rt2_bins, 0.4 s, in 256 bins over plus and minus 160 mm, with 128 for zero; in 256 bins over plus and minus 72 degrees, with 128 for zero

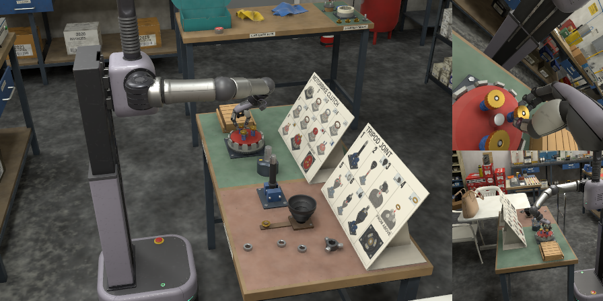R 457 43 93, -1 0 -100, -95 32 1, 16, tips 12 24 104, 21 52 104, 5 54 105, -8 36 47. Base. Camera 97 -1825 1123, 13 85 -52, 99 -17 -2

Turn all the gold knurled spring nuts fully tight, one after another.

0 128 128 128 128 128 128 202 119 106 137 131 139 132 129 141 134 128 128 128 128 128 128
